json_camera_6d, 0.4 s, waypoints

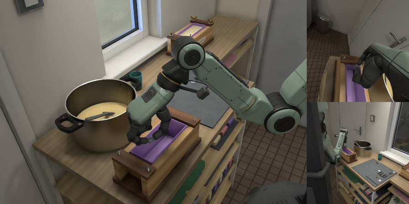R -10 107 775, 5 80 60, -92 27 -29, 6, tips 22 38 129, 24 72 131, 8 53 78, -14 51 69. Base. Camera 703, -4 -80 -60
{"arm": {"position": [-0.010, 0.107, 0.775], "rotation": [0.396, 0.537, -0.745, -0.917, 0.272, -0.292], "gripper": 0.006, "thumb": [0.022, 0.038, 0.129], "index": [0.024, 0.072, 0.131], "middle": [0.008, 0.053, 0.078], "ring": [-0.014, 0.051, 0.069]}, "base": [0.000, 0.000, 0.000]}

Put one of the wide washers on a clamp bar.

{"arm": {"position": [-0.020, 0.149, 0.731], "rotation": [0.397, 0.534, -0.746, -0.917, 0.268, -0.296], "gripper": 0.000, "thumb": [0.023, 0.041, 0.128], "index": [0.024, 0.068, 0.129], "middle": [0.008, 0.053, 0.079], "ring": [-0.014, 0.051, 0.070]}, "base": [0.000, 0.000, 0.000]}
